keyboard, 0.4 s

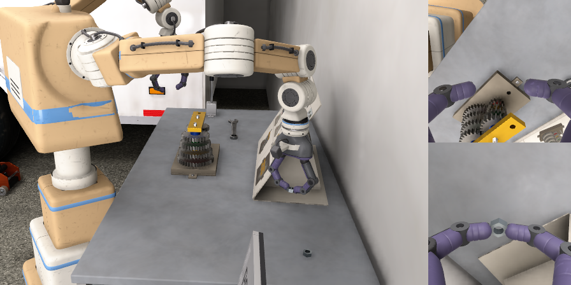R 184 490 950, 1 100 -1, -74 1 67, 13, tips 0 -16 129, 0 13 130. L -142 382 1454, 0 100 -1, 75 1 66, 48, tips 0 33 130, 0 -32 131. Base. Camera 562, 0 36 93, 100 -1 0

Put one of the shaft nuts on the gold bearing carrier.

R> a37 r20 w28 q23 x13 thumb 0 2 -1 index 0 -3 -2 L> x1
